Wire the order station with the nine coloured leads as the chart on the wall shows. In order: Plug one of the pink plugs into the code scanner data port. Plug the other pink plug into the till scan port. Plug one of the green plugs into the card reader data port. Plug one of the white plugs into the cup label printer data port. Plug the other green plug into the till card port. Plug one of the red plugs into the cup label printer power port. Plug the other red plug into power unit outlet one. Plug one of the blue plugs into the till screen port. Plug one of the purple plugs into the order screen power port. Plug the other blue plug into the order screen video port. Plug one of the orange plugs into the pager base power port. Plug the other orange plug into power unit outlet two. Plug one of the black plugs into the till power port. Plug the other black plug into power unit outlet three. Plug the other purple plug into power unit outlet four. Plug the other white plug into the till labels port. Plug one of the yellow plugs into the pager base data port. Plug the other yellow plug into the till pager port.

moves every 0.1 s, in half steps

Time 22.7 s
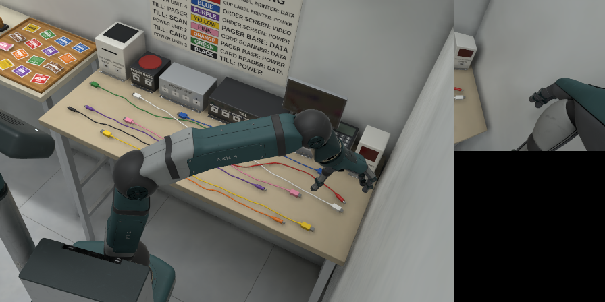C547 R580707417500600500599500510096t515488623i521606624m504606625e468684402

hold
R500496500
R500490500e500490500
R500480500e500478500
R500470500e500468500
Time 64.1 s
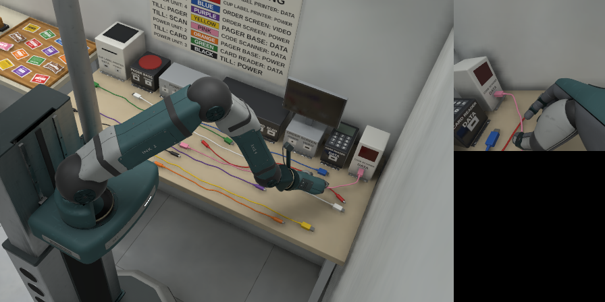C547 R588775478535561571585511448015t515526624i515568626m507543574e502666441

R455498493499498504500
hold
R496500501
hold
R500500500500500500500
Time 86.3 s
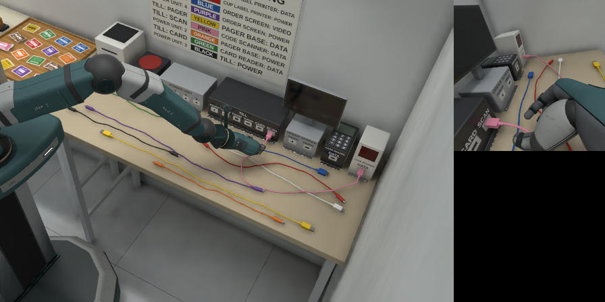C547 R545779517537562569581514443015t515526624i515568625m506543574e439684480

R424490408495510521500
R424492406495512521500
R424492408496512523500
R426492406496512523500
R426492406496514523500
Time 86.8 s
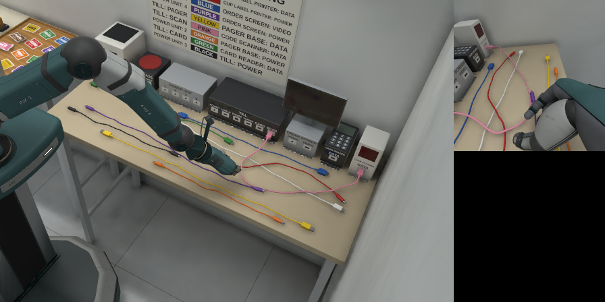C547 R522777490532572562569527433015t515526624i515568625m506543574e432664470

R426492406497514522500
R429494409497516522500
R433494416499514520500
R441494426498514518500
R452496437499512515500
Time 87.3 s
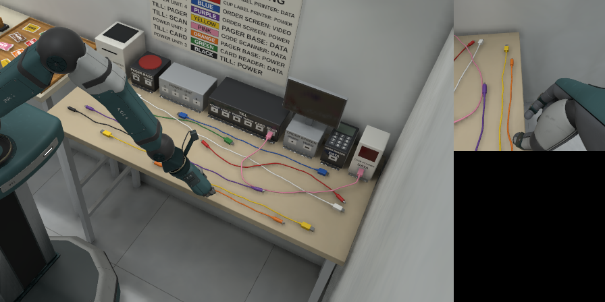C547 R504775468527578557554537424015t515526624i515568625m506543574e424653460

R463500450500510513500
R478500470
hold
R499500498499500503500
hold
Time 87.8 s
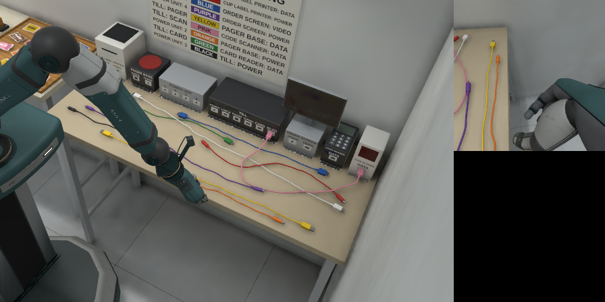C547 R500775463525579556549539422015t515526624i515568625m506543574e421650457

R501500497500500500500
hold
R500500500 B507500500
B519500500
B532500500
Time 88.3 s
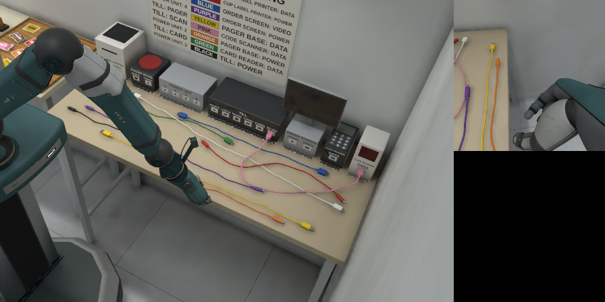C547 R503775462526579556550539422015t515526624i515568625m506543574e425650455

B543500499
B552500499
B559500499
B563500499
B564500499
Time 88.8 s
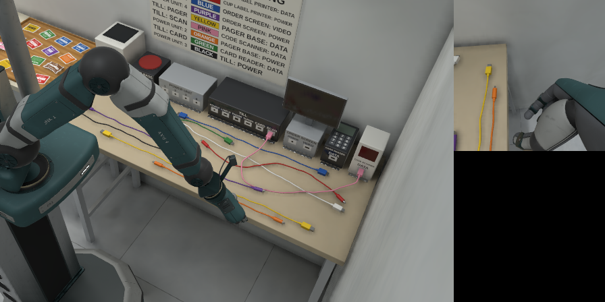C547 R532775446526579556549539422015t515526624i515568625m506543574e449650441

B561500499
B555500499
B547500499
B537500500
B525500500
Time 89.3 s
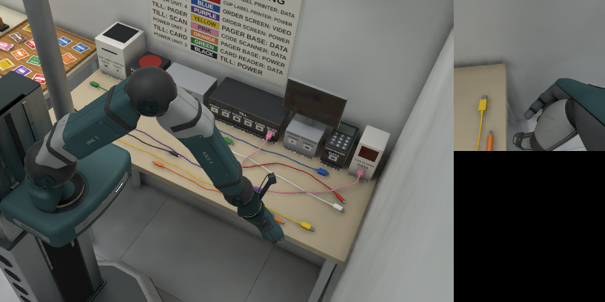C547 R554775433525579556549539422015t515526624i515568625m506543574e474650428

B512500500
B503500504
B499500513
B499500524
B500500535
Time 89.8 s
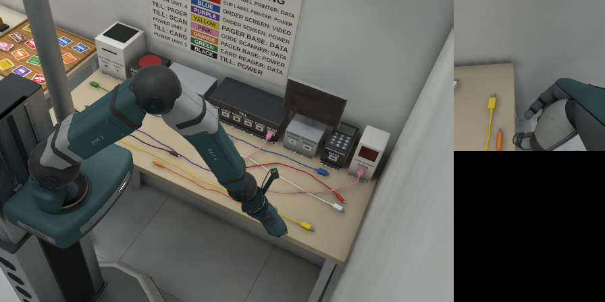C547 R555775440523579557553539425015t515526624i515568625m506543574e477650429

R501500502 B500500545
B500500554
B500500561
R498500501 B500500567
B500500573
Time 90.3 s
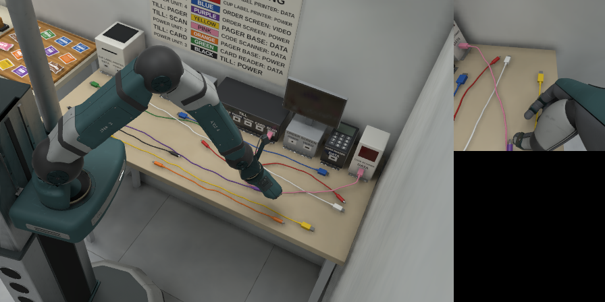C547 R551775474510579561568539438015t515526624i515568625m506543574e477650445

B500500577
B500500579
B500500580
B500500579
B500500577
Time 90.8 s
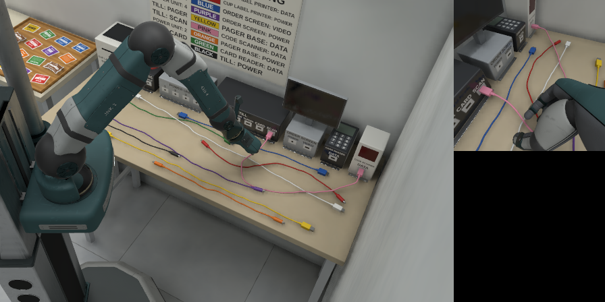C547 R533775516491579561583539461015t515526624i515568625m506543574e471650466

B500500573
B500500568
B500500562
B500500555
B500500545
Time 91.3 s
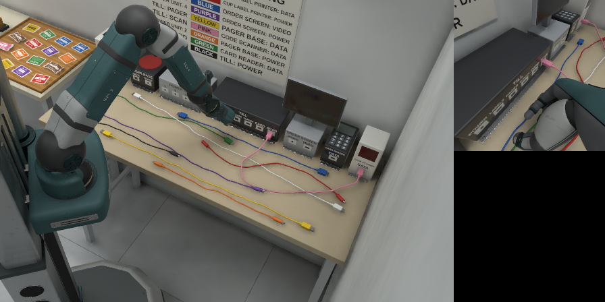C547 R511775544477579557590539481015t515526624i515568625m506543574e462650482

B500500535
R502500499 B500500525
B500500515
R501500497
hold
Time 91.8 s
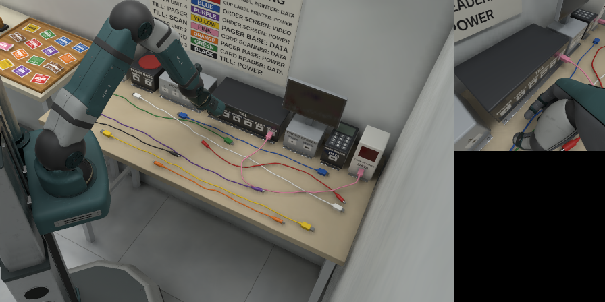C547 R504775551474579556591539487015t515526624i515568625m506543574e458650487

hold
hold
R504500494497518516500t501499500
R510502488493538532500
R514506486488548538500
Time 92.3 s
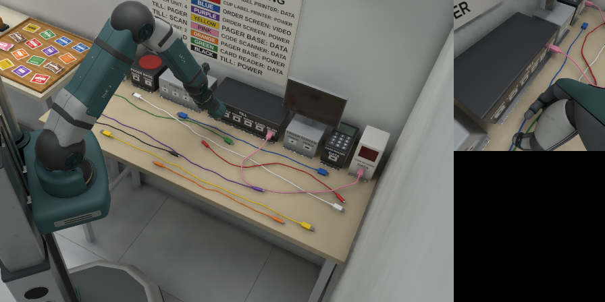C547 R506775549473577558580551470015t515526624i515568625m506543574e458651486

R514508486486550537500
R514508484484550533500
R514508484484552531500
R514508486481552530500
R512508487478552527500
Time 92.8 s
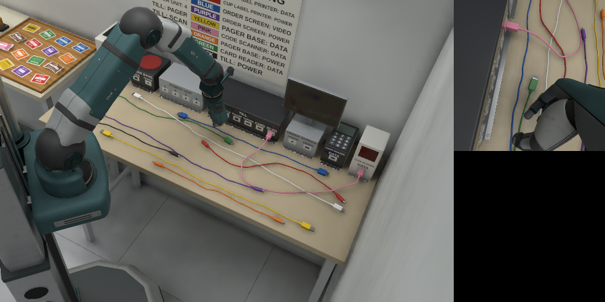C547 R509778545478578558537562431016t515525624i515568625m506543574e462655488

R512508487475552526500
R513508489473552525500
R511508490471552521500
R511508490468552518500
R512508491466550517500
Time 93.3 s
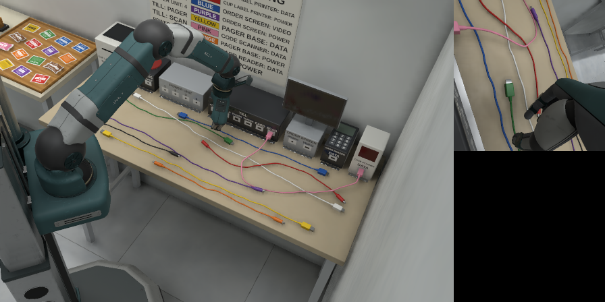C547 R513780542487589544486542411016t515525624i515568625m506543574e468666493

R512508493465548515500
R512510493462548512500
R512512491458548509500
R511516494458544507500
R509518497462538505500
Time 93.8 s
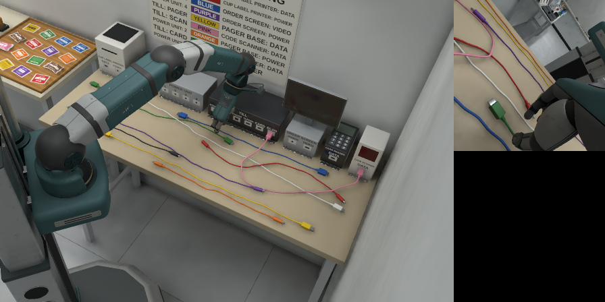C547 R516783539492599513445506417016t515525624i515568625m506543574e475689500

R506514498475522503500
hold
hold
R500500500500500500500
hold
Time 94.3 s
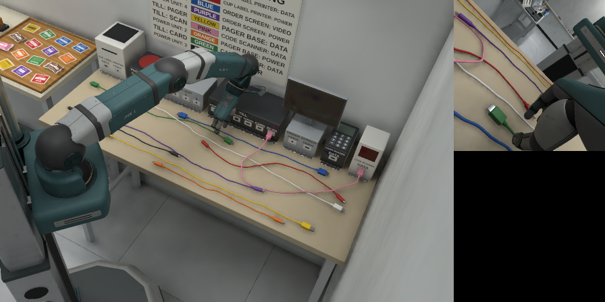C547 R517785538492599506439500421016t515525624i515568625m506543574e476700501

hold
R513504489500504500500
R525508480500506500500
R530516476500506500500
R526522478500506500500
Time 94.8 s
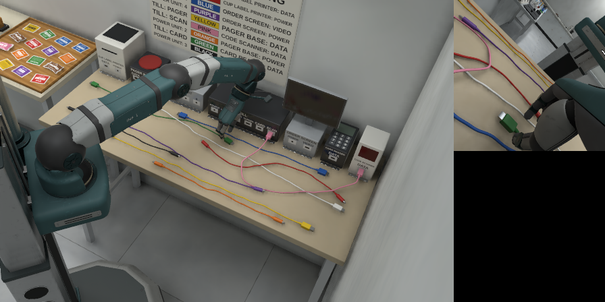C547 R522787534492599507436500423016t515525624i515568625m506543574e479703499

R516524486
R505524496
R500520500
R498516501
R500508500
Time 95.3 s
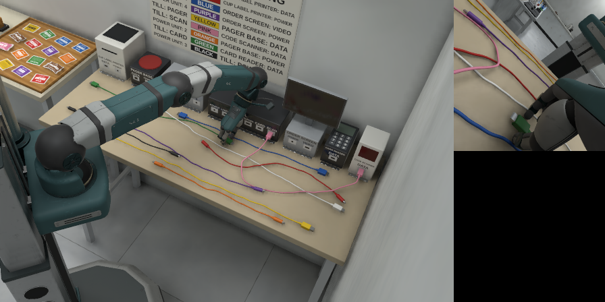C547 R523792533492599507435500424015t515525624i515568625m506543574e480709498

hold
hold
Rt500505500i500495500
hold
hold
Rt500504500i501494500
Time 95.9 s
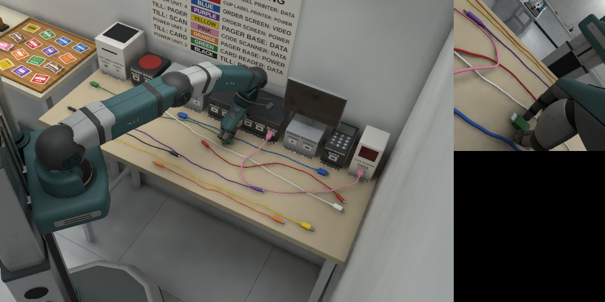C547 R523792533492599507435500424010t515530624i515565626m506543574e480709498

Rt500504500
Ri501494500
Rt500504500i501493499
Rt499500500i500497499
Rt500505499i501493498m500500499
Rt500509497i501489496m500500497
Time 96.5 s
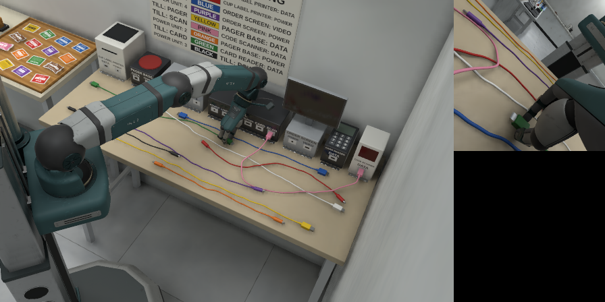C547 R523792533492599507435499424005t515532625i516561626m506544574e480709498

Rt501512496i502487496
Rm500500497
R500500500t501512496m500500497
R500496500m500500497
R502490499i502488496m500500497
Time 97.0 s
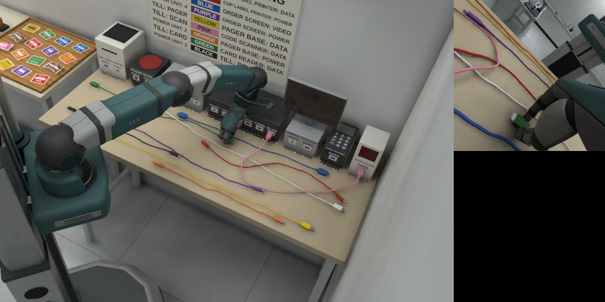C547 R523792533492599507435500424004t515534624i516560626m506544570e480708498

R502480499
R500476500m500500497
R500472500500500500500
R500476500
Rt502511497m500500497
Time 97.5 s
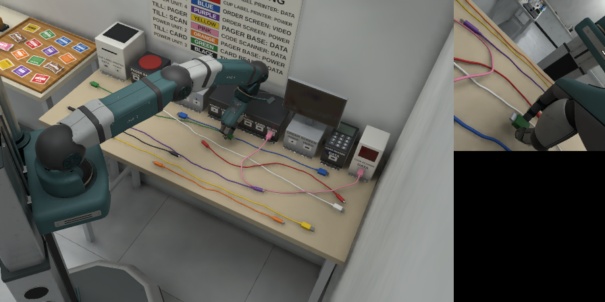C547 R523786533492599507435500424004t515534624i516560626m506544566e480703498

hold
hold
R502488487508494499500m500501498
R504478471519488500500
R506474447527482499500
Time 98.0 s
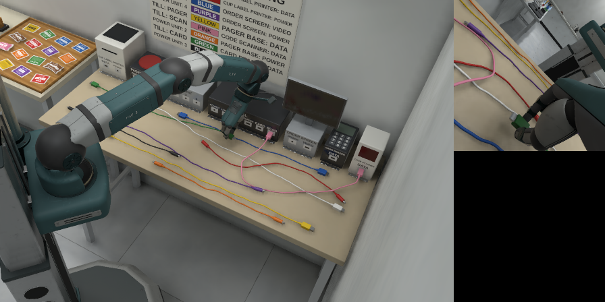C547 R523784530492599513439505421004t516533624i516560626m506545563e480693496

R508478427535476496500
R509480412540470492500
R510480405541466489500
R516482409538462486500
R525486416534460481500
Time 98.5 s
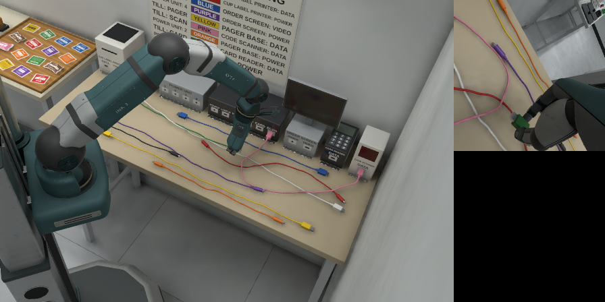C547 R526778511491591542461535415004t516533624i516560626m506545562e478663477

R537490425530460478500
R550490431525458474500
R561494440520458474500
R570496447515456471500
R574498452510454469500
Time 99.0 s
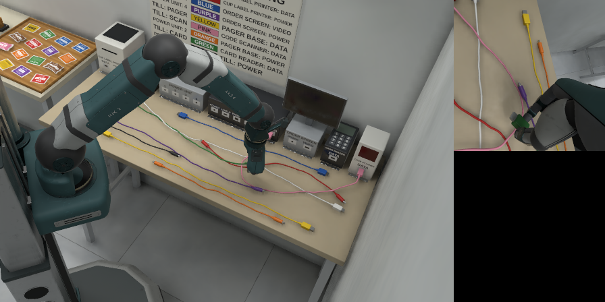C547 R542776490490580559511560421004t516533624i516560626m506545562e479656462

R577498455506454468500
R578498457501454468500
R576500458499456467500
R571502455494456466500
R568504452490456465500
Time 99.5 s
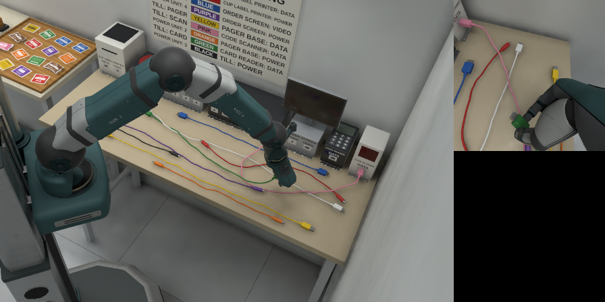C547 R561775478489583554559550436004t516533624i516560626m506545562e483659454

R565506451486456467500
R561510450481458466500
R554516449480460467500
R548522455478462468500
R541530479476462470500
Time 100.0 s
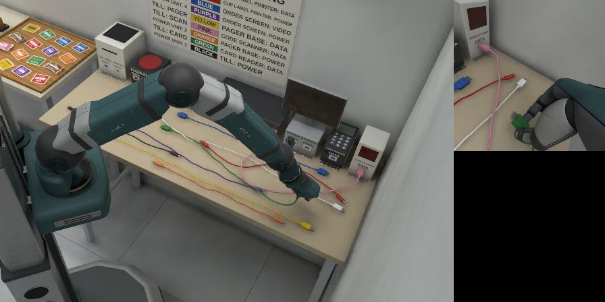C547 R577779464497593536590518460005t516533624i516560626m506545562e488664448

R534536505478464474500
R520534527485472482500
R510528535490480489500
R504514524
R502504510
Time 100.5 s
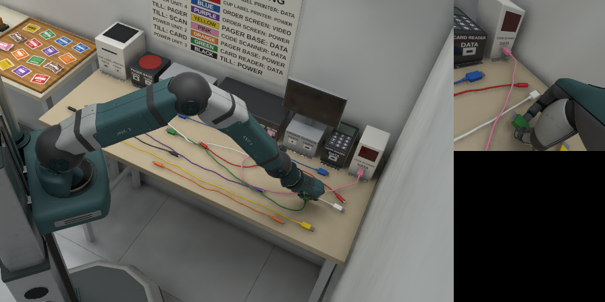C547 R583786469504597523598500481005t516533624i516560626m506545562e492671451

hold
hold
R499512503500500500500t500509497i501490497
R498522501t500508498i501492498
R500522500t500507498i501493498m500500501
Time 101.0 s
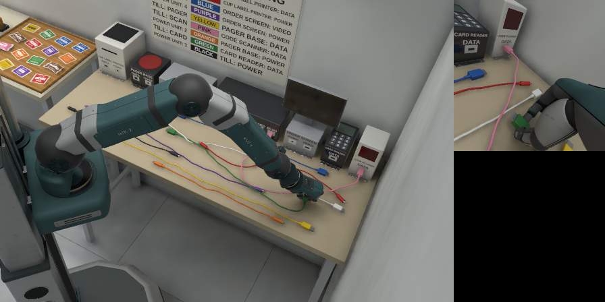C547 R582789469504597524598500481005t516533624i516560626m506545562e493673451

R500516500t500506498i501494498
R500514500m500500502
R500512500t499505499m500499502
Ri500495499m500499503
Rt499504499
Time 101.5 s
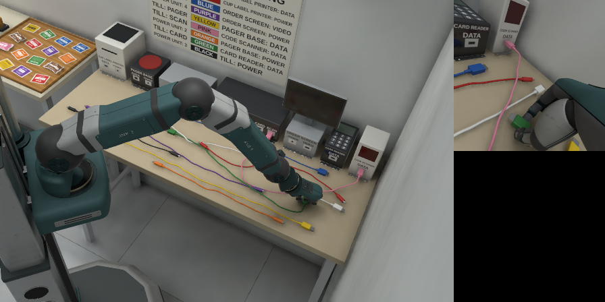C547 R583792469504597524598500481005t516533624i516561625m506544565e494675451

Rm500500502
hold
Rm500500501
R500500500502502499500
R499502498511514496500m500500501
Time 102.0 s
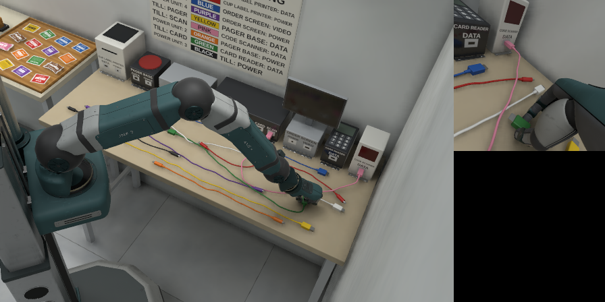C547 R583792469505597524598500481005t516533624i515561626m506544567e494675451

R497502497525528493500
R494502496533536490500
R496504495534536488500
R497506497534532483500
R499506496536530481500
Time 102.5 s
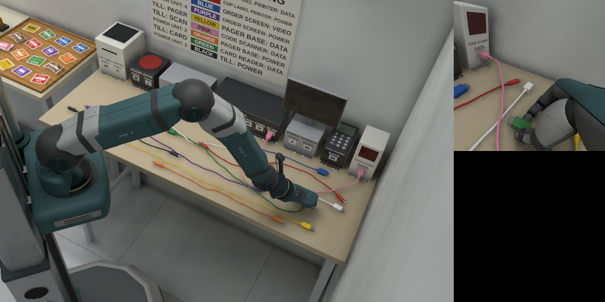C547 R583792469525585546588500453005t515533624i515561626m507544567e494676450

R499506498535528479500
R502508499536524476500
R503508501537522472500
R503508501536518470500
R503510501535516468500
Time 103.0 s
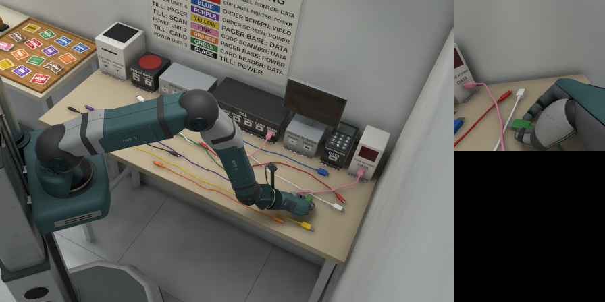C547 R584793469551561560576500435005t515533624i515561626m507544567e497684450

R503510501535512468500
R501506502524508479500
R501502502509502490500
R500500500
hold
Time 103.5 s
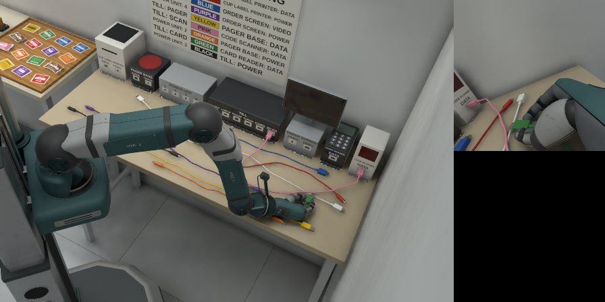C547 R585793470565537566571500430005t515533624i515561626m507544567e500693451

hold
Rt501506498i501494498m500500501
Rt501510497i501490497m500500499
R500496500t501513496i502488496m500501498
R500490500m500500497
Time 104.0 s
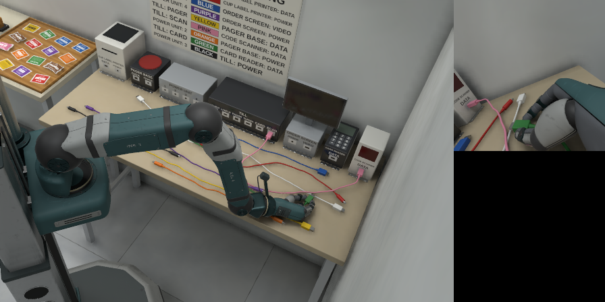C547 R585793470565537566571500430004t515533624i515560626m507544567e499693451

R500482500i502488496m500500497
R500478500m500500497
R500474500
R500474500
R500482500
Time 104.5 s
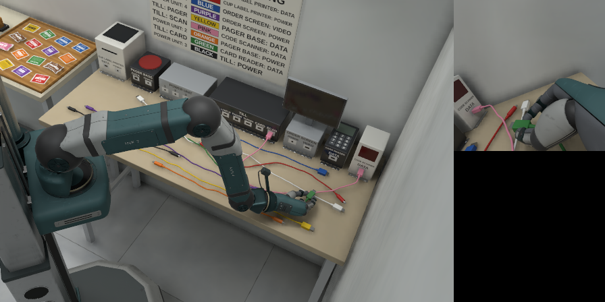C547 R585787469565537566571500430004t515534624i516560626m507544563e498688451

hold
hold
hold
R506488511498498501500
R513478523496496501500
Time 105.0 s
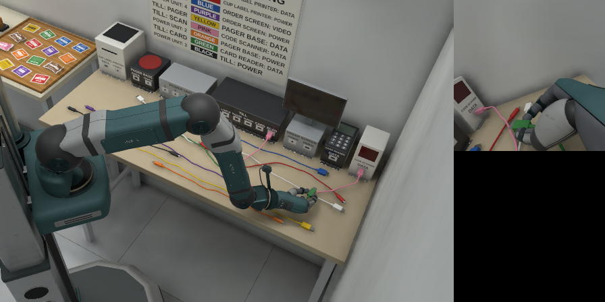C547 R586784471564538566572499431004t515534624i516560626m507544563e498686451

R524478542493492505500
R536482557489488506500
R545486571488486507500
R547492577488486507500
R547502572491488503500
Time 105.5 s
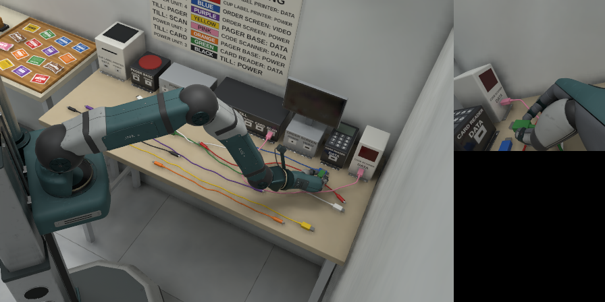C547 R596781488554548569580497440004t515533624i516560626m507544563e497686458

R543510561492490503500
R536516547494492502500
R527516533
R515510518498498501500
hold
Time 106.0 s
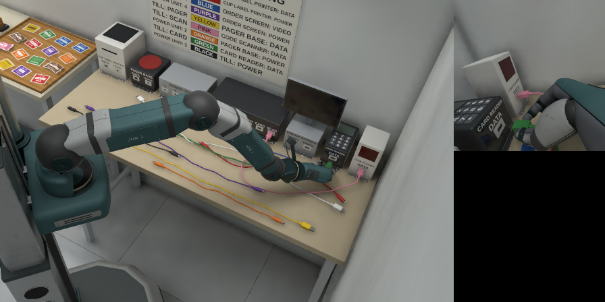C547 R603785498550551570583496444004t515533624i516560626m507544563e498694462

R499500498500500500500
hold
hold
hold
hold
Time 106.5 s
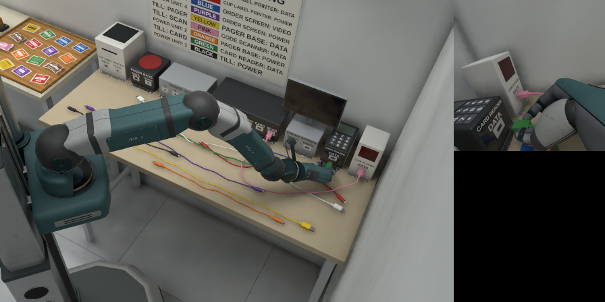C547 R603785498550551570583496444004t515533624i516560626m507544563e498694462

hold
hold
R505502507
R509502512500498500500
R509504514497498499500
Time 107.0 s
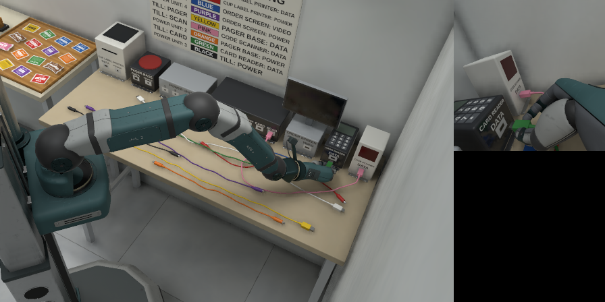C547 R604785499549551570583496444004t515533624i516560625m507544563e498695462

R509504514497498499500
R507502514498498501500
R507500514500498500500
R507500512
R506500511
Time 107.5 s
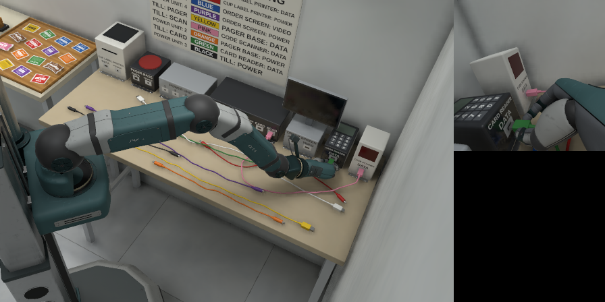C547 R606786503548551571584495446004t515533624i516560625m507544563e498698464

R505498509
R503498508t503512497m500501500
hold
R504502505500500500500
hold
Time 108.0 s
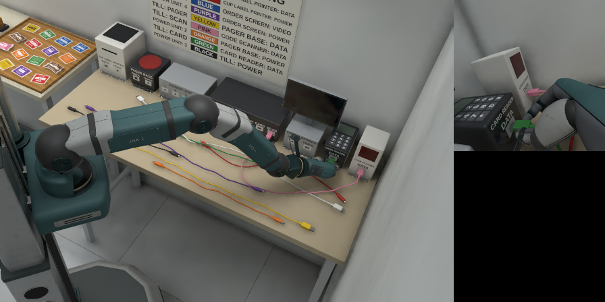C547 R607786504548551571584496446005t515533624i516560625m507545563e498699464

hold
hold
hold
hold
R501498504502502506500t503516495i502485495
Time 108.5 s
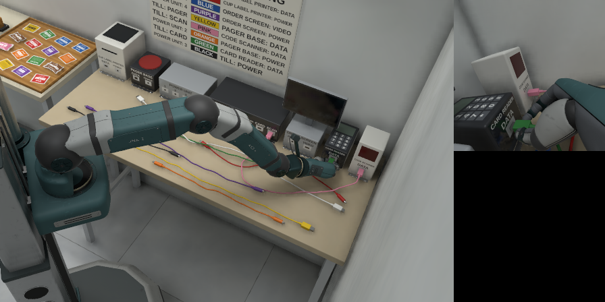C547 R607786504548551571584496446005t515533624i516560625m507545563e498699464

R501498504504502511500t505527489i505475489m500499501
R503500508t506535482i507466482
R505500513t506535482
R505500515i507465482
R506500517500498500500m500501499
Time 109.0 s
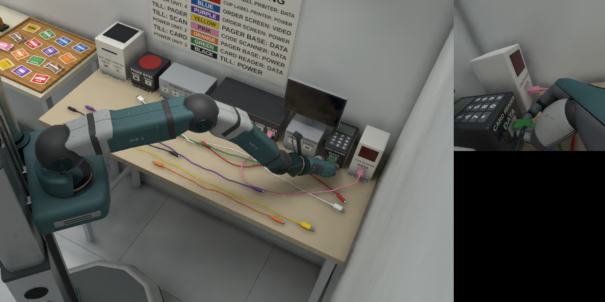C547 R607786505546552572584501446002t515536623i515560625m507544564e498698465

R505500519t506533483
R506500521500498500500
R504502518
hold
R504500516
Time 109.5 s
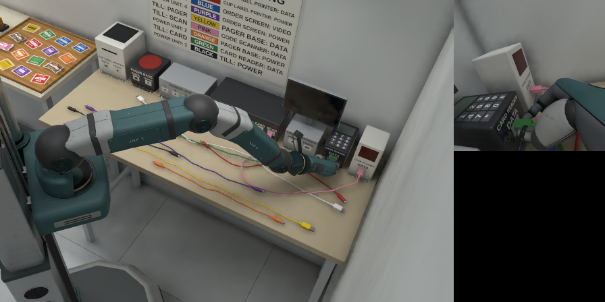C547 R607786506545553572584501446002t514537623i515562626m507545563e498699465

hold
hold
R501502502500500500500
hold
hold
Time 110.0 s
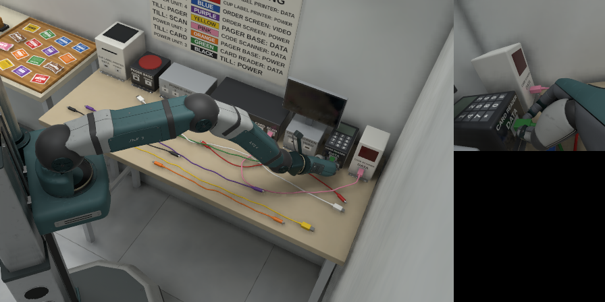C547 R607786506545553572584502446002t515537623i516561626m507545563e498699465

R500500506
R502500506
R501500502500500500500
Rt507532484i508463480
hold
hold
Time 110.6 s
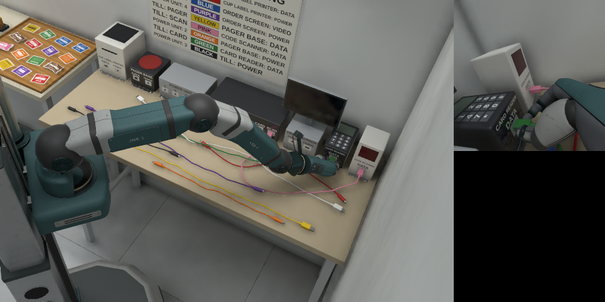C547 R607786505545553572584502446002t515536623i515561626m507545563e498699465

R500500500
hold
hold
hold
Rt504523490i505473488
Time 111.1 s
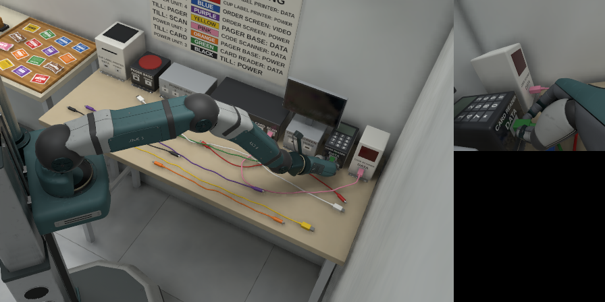C547 R607786505546553572584501446002t516536623i515561626m507545563e498699465

Rt501507498i501492498
Rt500499500i500501500
Rt500497500i499503500
Rt500495500i499505500m500500501
R501500502t500492500i500507499m500501503
